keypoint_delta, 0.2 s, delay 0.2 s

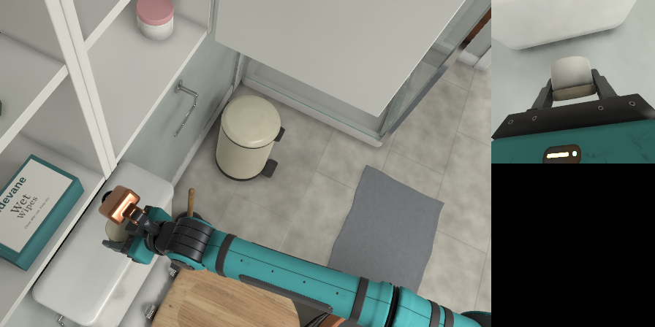R -147 1007 311, -72 62 30, -38 0 -92, 65. Camera 1189, 12 89 43, 99 -13 0

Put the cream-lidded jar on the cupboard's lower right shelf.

R564414520501499494505500513
